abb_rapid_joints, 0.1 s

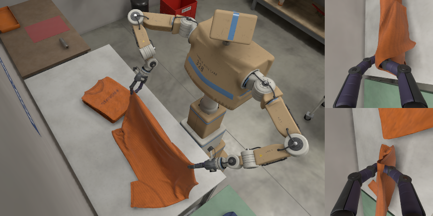R joints 98 49 -124 131 -54 -49 -18, 407 -293 299, 60 0 -80, -80 0 -60, 0, tips 0 -5 148, 0 7 145. L joints 79 75 -115 111 -7 3 102, 428 294 301, 54 -58 -60, -74 1 -67, 0, tips 0 3 145, 0 -7 148. Torso joints 717. Base. Camera 888 606 1558, -36 -45 -82, -80 60 3
T_ROB_R: MoveAbsJ [98.1,48.8,-123.8,131.1,-54.0,-49.1,-18.1], vmax, fine, tool0;
T_ROB_R: g_MoveTo 0.0;
T_ROB_R: Set_thumb [0.0,-5.0,147.5];
T_ROB_R: Set_index [0.0,6.8,144.6];
T_ROB_L: MoveAbsJ [79.0,75.4,-114.7,110.7,-6.9,3.1,101.8], vmax, fine, tool0;
T_ROB_L: g_MoveTo 0.0;
T_ROB_L: Set_thumb [0.0,3.0,144.6];
T_ROB_L: Set_index [0.0,-7.2,148.2];
Set_torso [716.7];
Set_base [0.0,0.0,0.0];

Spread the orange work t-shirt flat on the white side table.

T_ROB_R: MoveAbsJ [95.5,48.5,-125.1,132.4,-54.2,-50.0,-16.5], vmax, fine, tool0;
T_ROB_R: g_MoveTo 0.5;
T_ROB_R: Set_thumb [0.0,31.3,121.4];
T_ROB_R: Set_index [0.0,-34.5,113.3];
T_ROB_L: MoveAbsJ [76.3,76.3,-115.9,111.1,-6.3,4.6,100.0], vmax, fine, tool0;
T_ROB_L: Set_thumb [0.0,-27.1,122.8];
T_ROB_L: Set_index [0.0,40.4,108.5];
